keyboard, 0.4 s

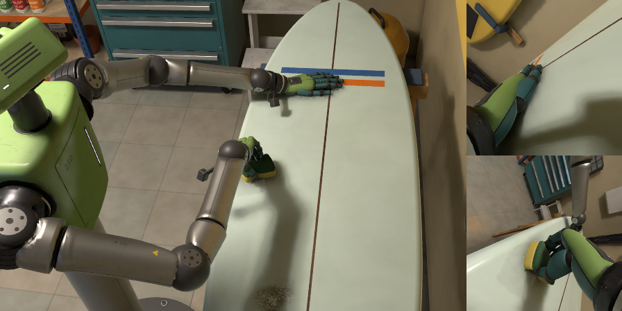R -68 1164 1021, 39 92 11, -27 0 96, 34, tips 15 17 125, 21 66 126, 4 65 126, -13 65 122, -28 58 109. L 148 1243 1353, 44 89 7, -88 45 -13, 28, tips 49 -106 74, 27 -144 95, 4 -154 101, -18 -145 97, -39 -123 85. Camera 2075, -8 73 67, 99 10 0

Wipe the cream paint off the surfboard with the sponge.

R> d23 r43 s26 e2 x15 L> x2 index 0 -2 -1 ring 0 1 1
